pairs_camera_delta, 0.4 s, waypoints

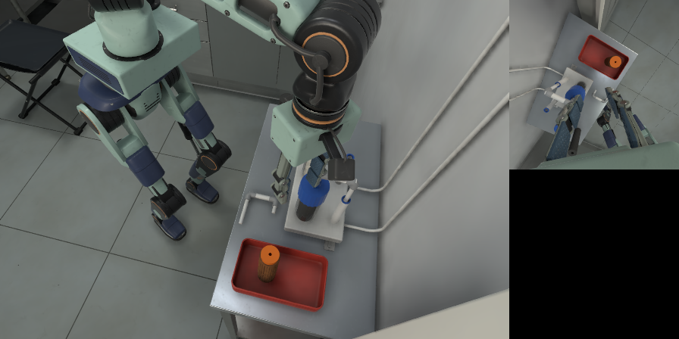R 73 24 535, -2 54 84, -86 42 -28, 54. Base. Camera 709, 2 -54 -84

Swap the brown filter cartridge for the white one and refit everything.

position x=-37 y=+82 z=-10 rotation rx=-0.4 ry=-0.1 rz=+0.1 | base forward=+0 left=+0 turn_left=+0.0
